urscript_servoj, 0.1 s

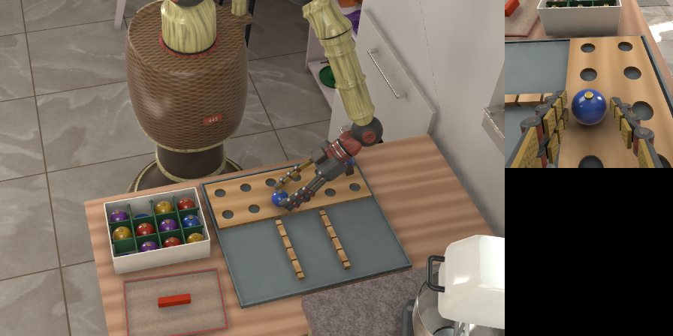R joints -24 49 21 80 -44 69 153, 588 49 54, -11 -75 -65, -99 15 0, 57. Torso joints 202. Base. Camera 1717 -641 1557, -61 31 -73, 43 90 3
servoj([-0.4121, 0.8579, 0.3681, 1.3942, -0.7678, 1.1966, 2.6783])
rq_move(144)
set_torso([0.202])
set_base([0.000, 0.000, 0.0000])

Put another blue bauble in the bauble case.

servoj([-0.3867, 0.7750, 0.3739, 1.4530, -0.7215, 1.1046, 2.6288])
